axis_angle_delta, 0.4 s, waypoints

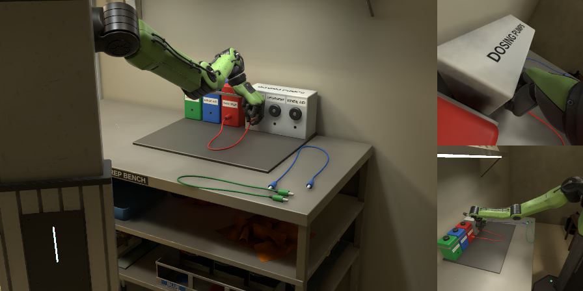R 488 -601 59, 18 4 -98, -65 -75 -14, 7, tips 14 37 123, 23 62 126, 6 58 126, -10 42 57. Base. Camera -1318 -166 654, 92 -16 -35, -18 -98 0

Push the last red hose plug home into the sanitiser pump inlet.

position: 0.1 0.0 -0.2; rotation: -0.89 0.01 0.45 1.1; gripper: 3.2; thumb: 0.0 -1.5 0.2; index: 0.1 0.8 -0.1; middle: 0.0 1.2 -0.1; ring: 0.0 -0.2 0.9
base: 0.0 0.0 0.1
